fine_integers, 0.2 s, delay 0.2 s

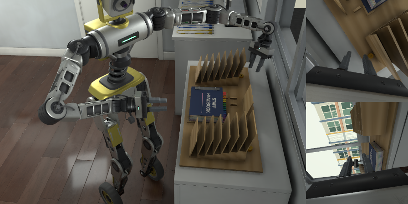R 373 -45 1021, 70 71 -1, 6 -7 -100, 30. L 455 504 985, -6 -27 -96, -99 11 3, 36. Base. Camera 1175 -778 1894, -60 51 -62, 67 74 -5
37337,-4492,102052,-15252,5482,-6737,2993,45487,50406,98482,19437,-21561,2433,3571,0,0,0

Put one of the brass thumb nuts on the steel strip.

37332,-4461,102066,-15259,5461,-6759,2993,40437,53578,97143,13322,-24599,2471,3571,1,0,3
